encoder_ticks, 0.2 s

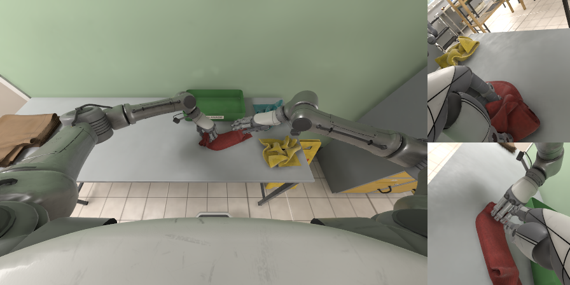R joints 35 65 -49 129 73 -54 -9, 502 -192 918, 0 1 -100, 31 95 0, 39, tips 30 105 101, 29 155 105, 5 165 110, -19 157 106. L joints 56 36 -68 92 99 -62 -62, 559 37 821, -1 -3 -100, 44 90 -3, 25, tips 15 -30 135, 25 -71 136, 7 -71 136, -11 -71 131. Torso joints 770. Base. Head 0 57. Camera 125 -1 1455, 54 0 -84, 0 -100 0
2442,2791,1492,3519,2876,1436,1947,39,30,105,101,29,155,105,5,165,110,-19,157,106,2689,2463,1272,3096,3178,1348,1340,25,15,-30,135,25,-71,136,7,-71,136,-11,-71,131,770,0,0,2048,2048,2699

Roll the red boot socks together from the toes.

2442,2791,1492,3519,2876,1436,1947,39,30,104,102,29,155,105,5,165,110,-19,157,106,2688,2464,1274,3092,3181,1345,1333,18,15,-34,134,25,-68,135,7,-68,135,-11,-67,131,770,0,0,2048,2050,2699
